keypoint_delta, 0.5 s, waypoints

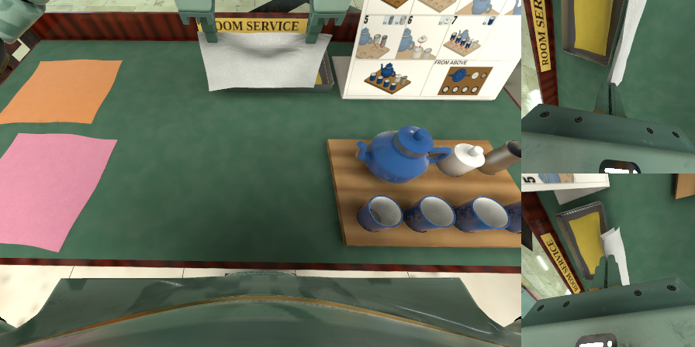R 98 215 409, 0 94 33, 0 33 -94, 2. L -94 213 410, -2 94 34, 0 34 -94, 2. Base. Head 0 63. Camera 1219, 0 89 45, 100 0 0

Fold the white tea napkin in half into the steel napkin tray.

R498500500500498504500501495 L497500499502502497502499505 B500488500 E500500
